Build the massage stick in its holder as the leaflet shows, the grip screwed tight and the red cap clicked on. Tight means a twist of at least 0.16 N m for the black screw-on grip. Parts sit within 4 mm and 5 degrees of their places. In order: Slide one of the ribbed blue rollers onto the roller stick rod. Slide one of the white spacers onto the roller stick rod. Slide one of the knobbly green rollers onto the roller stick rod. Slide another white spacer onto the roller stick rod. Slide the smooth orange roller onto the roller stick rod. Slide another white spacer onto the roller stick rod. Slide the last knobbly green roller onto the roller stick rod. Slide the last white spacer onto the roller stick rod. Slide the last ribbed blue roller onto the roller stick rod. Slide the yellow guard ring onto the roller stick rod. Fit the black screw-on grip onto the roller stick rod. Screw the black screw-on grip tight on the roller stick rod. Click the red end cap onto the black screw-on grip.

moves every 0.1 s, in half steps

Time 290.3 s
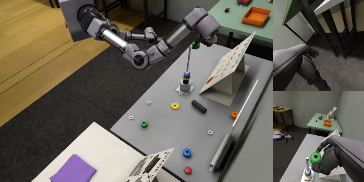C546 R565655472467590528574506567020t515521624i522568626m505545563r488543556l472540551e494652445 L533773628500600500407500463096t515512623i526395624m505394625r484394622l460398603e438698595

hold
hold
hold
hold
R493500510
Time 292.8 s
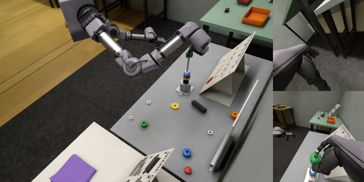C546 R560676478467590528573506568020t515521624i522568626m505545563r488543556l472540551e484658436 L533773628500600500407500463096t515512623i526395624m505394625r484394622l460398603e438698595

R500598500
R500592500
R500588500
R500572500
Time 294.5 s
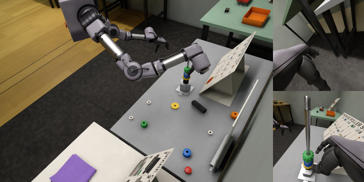C546 R565701470468590530576505565024t515519624i523570626m505545563r488543556l472540551e483667442 L533772628500600500407500463096t515512623i526395624m505394625r484394622l460398603e438698595

R525520411498544500500t500494500i501509500m500498507r500497506l501498505
R511530404498558500500t500497500m500498508r500497507l501498506
R505534400498566498500t500499500i500503500m500500506r500499506l500499505
R505532400498568498500m500501505
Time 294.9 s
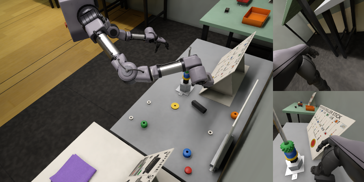C546 R569707450482590539595506531032t515514624i523579626m505543571r489539563l473537557e475661431 L533773628500600500407500463096t515512623i526395624m505394625r484394622l460398603e438698595

R507532404500566498500
R507534406500568498500r500500501
R505534404500570500500
R505534406498566500500
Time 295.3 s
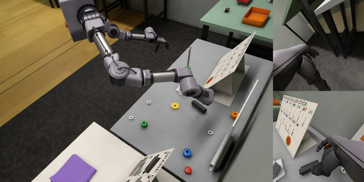C546 R572714430503590543598506481033t515514624i523579626m505544574r489540566l473538559e466653423 L533773628500600500407500463096t515512623i526395624m505394625r484394622l460398603e438698595

R507534406498568498500
R507534408498568498500
R507536408500568498500
R509536408500566498500
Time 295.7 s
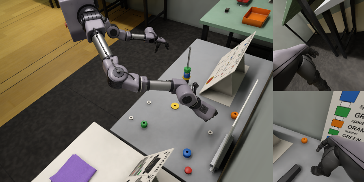C546 R574721409523590536577506437033t515514624i523579626m505544574r489540566l473538559e464660425 L533773628500600500407500463096t515512623i526395624m505394625r484394622l460398603e438698595

R508544414498562500500
R508550430498554500500
R506552458498536500500
R503548482498518500500
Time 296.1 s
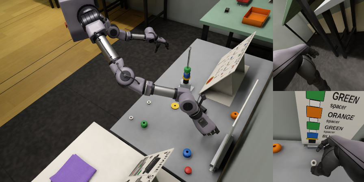C546 R575731393534590526549506413033t515514624i523579626m505544574r489540566l473538559e473672437 L533772628500600500407500463096t515512623i526395624m505394625r484394622l460398603e438698595

R500530494
hold
hold
hold
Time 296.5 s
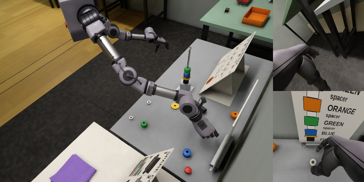C546 R576734392535591524546505412033t515514624i523579626m505544574r489540566l473538559e475674440 L533773628500600500407500463096t515512623i526395624m505394625r484394622l460398603e438698595

R504508504t500502500i500498500
R506518506t500505500i499495500
R506524506
R506524504t500504500i499494500
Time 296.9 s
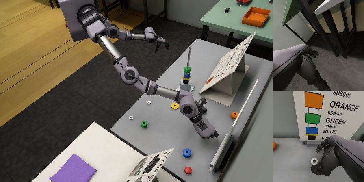C546 R576738393535591524546505412027t515517624i523575626m505544574r489540566l473538559e478675443 L533773628500600500407500463096t515512623i526395624m505394625r484394622l460398603e438698595

R504522502t500504500i499494500
R502518500t500504500i499494500
R500512502t500504500i499494500
R500506500t500504500i499494500
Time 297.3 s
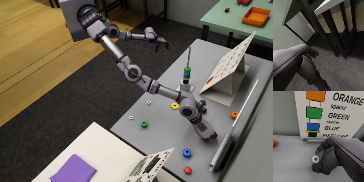C546 R577742394535591524546505412019t515521624i522568626m505544574r489540566l473538559e481676447 L533772628500600500407500463096t515512623i526395624m505394625r484394622l460398603e438698595

Rt500504500i499494500
Rt500505500i500494500
Rt499506500i499494500
Rt499506500i499494500
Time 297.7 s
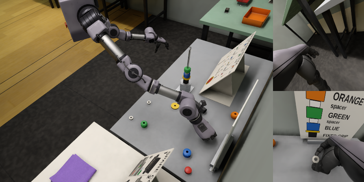C546 R577742394535591524546505412014t516523625i522561626m505544574r489540566l473538559e482675447 L533773628500600500407500463096t515512623i526395624m505394625r484394622l460398603e438698595

Rt499507500i499493500
Rt500505499i500496499
Rt500508498i500495498
Rt500513497i499491496m500500497r500501498l500500498
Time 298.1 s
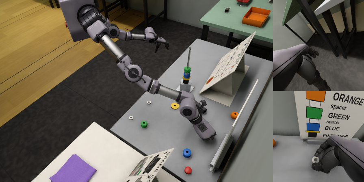C546 R577741394535591524546506412012t516523625i521558626m505544574r489540566l473538559e482675447 L533773628500600500407500463096t515512623i526395624m505394625r484394622l460398603e438698595

R498500500t500515497i499490496r500500497
R498480500i499489496m500500497l500500497
R500454502498498498500t501513497m500500497r500500497
R501430522500484498500t503511497i499490496m500500497r500500497l500500498
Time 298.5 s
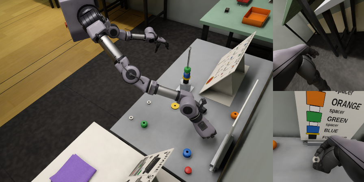C546 R577737394535591523547505412010t513526625i521558626m505544571r489540563l473538556e477675443 L533773628500600500407500463096t515512623i526395624m505394625r484394622l460398603e438698595

R503418550500468500500t503512497i499489496m500500497l500500498
R506418578500452502500m500500497r500500497l500500498
R507418596502442500500m500500497l500501498
R507418604502438500500i499488496m500500497r500501497l500501498
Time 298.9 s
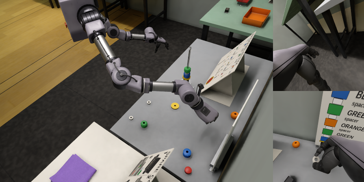C546 R578719409526591533572504431010t514526624i521558626m505544567r489540559l473538554e466665428 L533773628500600500407500463096t515512623i526395624m505394625r484394622l460398603e438698595

R505416604502436502500
R503412602502434502500m500500497r500501498l500501498
R501408600502432500500
R497408596502432500500
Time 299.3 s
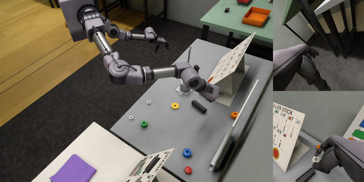C546 R577702431508591541595505471010t514526625i521558626m505544563r488541557l472539552e468649423 L533773628500600500407500463096t515512623i526395624m505394625r484394622l460398603e438698595

R493402598502430500500t503512497m500501499r500502499l500501499
R487400593502430502500
R483396591502428502500
R479394589504428500500
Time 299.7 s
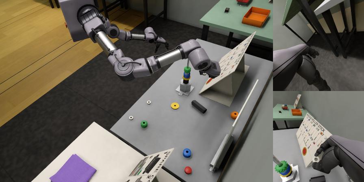C546 R574680451486591539598506521010t515526624i521558626m505545562r488543556l472540551e477651429 L533773628500600500407500463096t515512623i526395624m505394625r484394622l460398603e438698595

R478398583502432500500
R474404581502436500500
R472418577502446502500
R471444563502464502500
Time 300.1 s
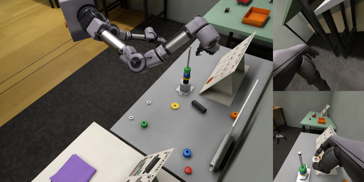C546 R568661468471591530579505561010t515526624i521558626m505545562r488543556l472540551e492653442 L533772628500600500407500463096t515512623i526395624m505394625r484394622l460398603e438698595

R472468543500482500500
R481488523
R494496508t502511498i499489496
Rt502510498i499490496
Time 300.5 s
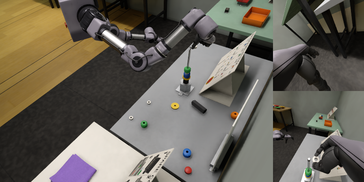C546 R564657474469591527574505567010t515526624i521558626m505545562r488543556l472540551e492653443 L533773628500600500407500463096t515512623i526395624m505394625r484394622l460398603e438698595

R502498500502500502500t502507499i499493497m500500501r500499501l500500501
R500500500t502507499m500500503r500499502l500499502
Rm500499504r500499503l500499503
Rr500499503
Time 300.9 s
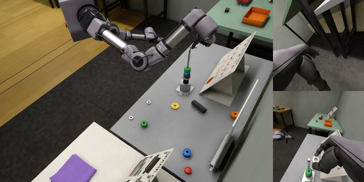C546 R564657474468590528574505567011t516525625i521558626m505544565r488542557l472539553e493653443 L533773628500600500407500463096t515512623i526395624m505394625r484394622l460398603e438698595

Ri499494498m500499502
hold
hold
R494500506
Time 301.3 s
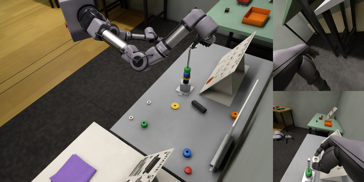C546 R564657474468590528574505567011t516525625i521558626m505543567r488541559l473539554e493653443 L533773628500600500407500463096t515512623i526395624m505394625r484394622l460398603e438698595

R487500513
R483502517
R483502517
R487504513
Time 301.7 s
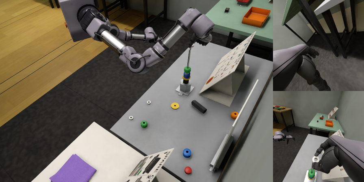C546 R560657478468591528574506567011t516525625i521558626m505543567r488541559l473539554e490654440 L533773628500600500407500463096t515512623i526395624m505394625r484394622l460398603e438698595

R492504510
R496506506
R500508500
R500508500
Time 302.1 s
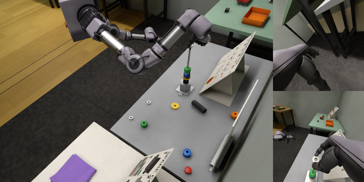C546 R560659478468590528574506567011t516525625i521558626m505543567r488541559l473539554e488654439 L533773628500600500407500463096t515512623i526395624m505394625r484394622l460398603e438698595

R500508500
R500508500
R500508500
R500506500
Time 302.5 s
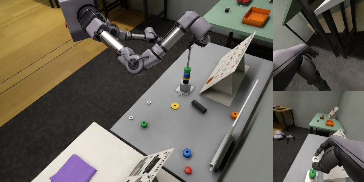C546 R560660479468590528574505567011t516525625i521558626m505543567r488541559l473539554e487654438 L533773628500600500407500463096t515512623i526395624m505394625r484394622l460398603e438698595

hold
hold
hold
R500518500
R500540500
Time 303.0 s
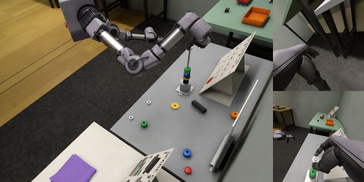C546 R560663479468590528574505567011t516525625i521558626m505543567r488541559l473539554e487655438 L533773628500600500407500463096t515512623i526395624m505394625r484394622l460398603e438698595

R498558500t500507498m500500501r500500501l500499501
R500572500
R500580500
R500582500
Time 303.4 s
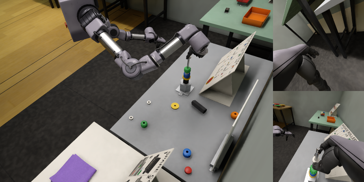C546 R560679479467590528574506567011t515525624i521558626m505543568r488541560l473538555e482659436 L533773628500600500407500463096t515512623i526395624m505394625r484394622l460398603e438698595

R500578500t501508499
R500574500t501507499
R500558500
R500542500
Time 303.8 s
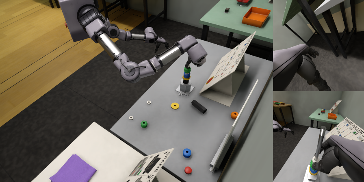C546 R559693478468590528574505567011t515525625i521558626m505543568r488541560l473538555e480664437 L533773628500600500407500463096t515512623i526395624m505394625r484394622l460398603e438698595

R500522500
R500506500
hold
hold
R500502500t501505499i499495499
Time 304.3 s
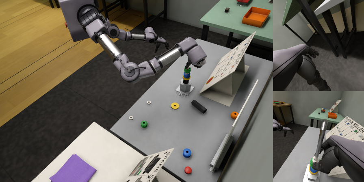C546 R559695478468590528574505567011t515525625i521558626m505543568r488541560l473538555e479666437 L533773628500600500407500463096t515512623i526395624m505394625r484394622l460398603e438698595

R500504500t501502500i500498500
Rt500499500i500500499
R502500496i500500499
R517498481t500499500i500501500
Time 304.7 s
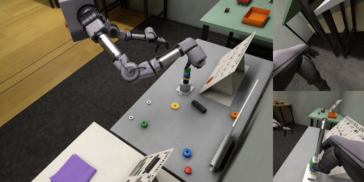C546 R560696478468590528574505567013t515524625i521559625m505543568r488541560l473538555e479666438 L533773628500600500407500463096t515512623i526395624m505394625r484394622l460398603e438698595

R532494464500502500500t500499500i500501500
R543482448502510498500t500497500i500503500
R549466434502522498500t500495500i501510500m500500503r500499503l500500502
R548444422506542500500t500493500i501513500m500500505r500499504l500499503
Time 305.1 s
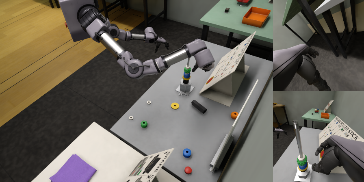C546 R570690466472590534582504558019t515520625i522565626m505543569r489541562l473538556e485663441 L533772628500600500407500463096t515512623i526395624m505394625r484394622l460398603e438698595

R544428418508558498500t500491500i501514500m500500505r500499504l500499504
R540420416508564498500t500490500i501512500r500500503
R540418420510566499500t500490500i501511500m500500502r500500502
R542418420510568497500t500494500
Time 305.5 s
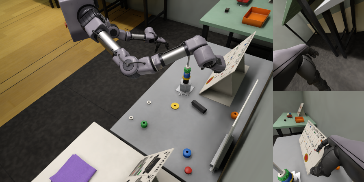C546 R580672448493587549599501514038t515509625i524580626m505543574r489540565l473537559e481652432 L533773628500600500407500463096t515512623i526395624m505394625r484394622l460398603e438698595

R540420422510566497500t500498500
R538422426510562499500t500501500i500501500
R535430436510556499500t500502500
R529446451506544498500
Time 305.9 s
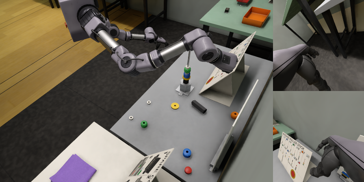C546 R588656433516583553595500470039t515509625i524583626m505543574r489540566l473537559e481646430 L533773628500600500407500463096t515512623i526395624m505394625r484394622l460398603e438698595

R518466467504530498500
R509482484502516498500
hold
hold
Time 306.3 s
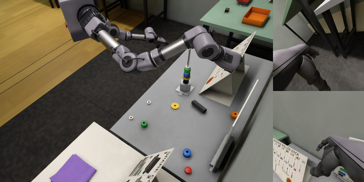C546 R590653430522582553592500461038t515510625i524583626m505543574r489540566l473537559e482646431 L533773628500600500407500463096t515512623i526395624m505394625r484394622l460398603e438698595

hold
hold
R500502500
R500506500 L500506500
R500514500e502514502 L500514500e500514500
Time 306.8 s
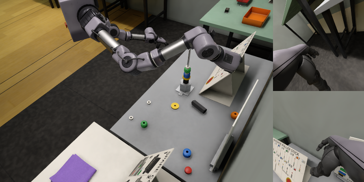C546 R590654430522582552592500461038t515510625i524583626m505543574r489540566l473537559e482646430 L533773628500600500407500463096t515512623i526395624m505394625r484394622l460398603e438698595

R500522500e504528502 L500524500e498528500
R500532500e502536502 L500532500e498536498
R500540500e500540500 L500540500e500538500
R500548500e496542498 L500548500e502540502
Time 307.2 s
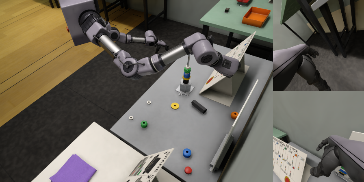C546 R590662430522582552592500461038t515510625i524583626m505543574r489540566l473537559e482653431 L533781628500600500407500463096t515512623i526395624m505394625r484394622l460398603e438705595

R500554500e494544496 L500554500e504540504
R498546500e496542498 L500546502e502540502
R500544500e498542500 L500544500e500542502
R500540500e502540500 L500538500e498542500
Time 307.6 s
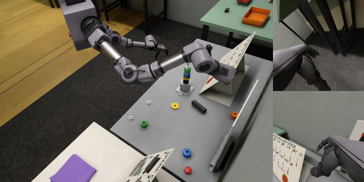C546 R590672430522582552592500461038t515510625i524583626m505543574r489540566l473537559e481663430 L533792628500600500407500463096t515512623i526395624m505394625r484394622l460398603e439714596

R500540500e500542500 L500540500e500540500
R500542500e500542500 L500542500e500542500
R500540500e502542500 L500540500e500542500
R500542500e500544500 L500542500e500542500
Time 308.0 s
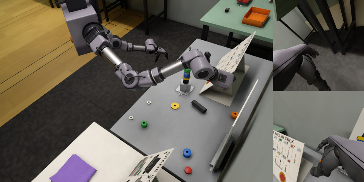C546 R590681430522582553592500461038t515510625i524583626m505543574r489540566l473537559e481672430 L533801628500600500407500463096t515512623i526395624m505394625r484394622l460398603e439723596

R500538500e500540500 L500538500e500540500
R500542500e500540500 L500540500e500540500
R500540500e500540500 L500540500e500540500
R500540500e500542500 L500542500e500540500
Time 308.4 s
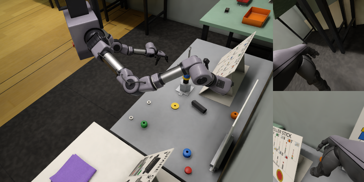C546 R590690430522582552592500461038t515510625i524583626m505543574r489540566l473537559e481681430 L533810628500600500407500463096t515512623i526395624m505394625r484394622l460398603e439732596

R500540500e500540500 L500540500e500540500
R500542500e500542500 L500542500e500540500
R500542500e500542500 L500540500e500542500
R500538500e502540500 L500536500e500540500
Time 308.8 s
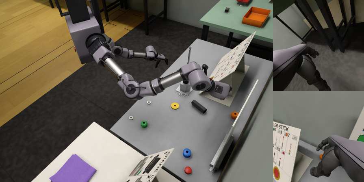C546 R590699430522582552592500461038t515510625i524583626m505543574r489540566l473537559e481689430 L533818628500600500407500463096t515512623i526395624m505394625r484394622l460398603e439741596

R500540500e500540500 L500540500e500540500
R500538500e500540500 L500540500e500540500
R500540500e500542500 L500540500e500540500
R500540500e500540500 L500540500e500540500
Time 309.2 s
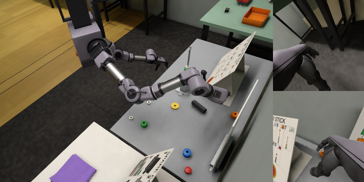C546 R590708430522582552592500461038t515510625i524583626m505543574r489540566l473537559e482698430 L533827628500600500407500463096t515512623i526395624m505394625r484394622l460398603e439750596

R500536500e502540502 L500536500e500540498
R500526500e506538504 L500526500e496542496
R500518500e506528504 L500518500e496532496
hold
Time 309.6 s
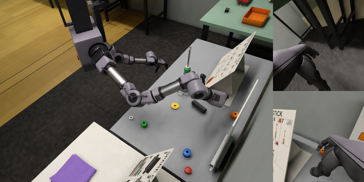C546 R590713430522582553592500461038t515510625i524583626m505543574r489540566l473537559e482706431 L533832628500600500407500463096t515512623i526395624m505394625r484394622l460398603e438758595

R500502500
hold
L500502500
L500502500
R500502500500502500500
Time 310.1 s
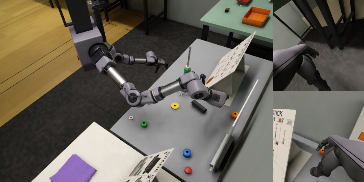C546 R590713430522582552592500461038t515510625i524583626m505543574r489540566l473537559e482706431 L533832628500600500407500463096t515512623i526395624m505394625r484394622l460398603e438758595

R510506495502512500500
R523512487504522500500
R539522478506536500500
R552530471508550500500
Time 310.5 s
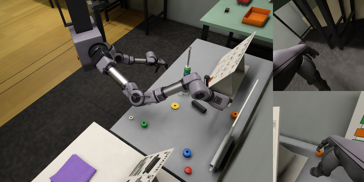C546 R597716426533580550582502443038t515510625i524582626m505543574r489540566l473537559e486710435 L533833628500600500407500463096t515512623i526395624m505394625r484394622l460398603e438758595

R562536469510560499500
R564538467508562498500
R562546469508560498500
R555552475506552500500
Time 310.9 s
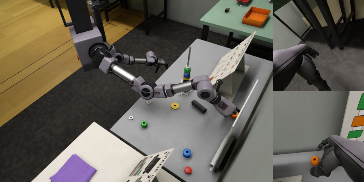C546 R610725418552577537550508414038t515510625i524582626m505543574r489540566l473537559e499713451 L533832628500600500407500463096t515512623i526395624m505394625r484394622l460398603e438758595

R537554484504536500500
R516546495500518500500
R504530496
hold
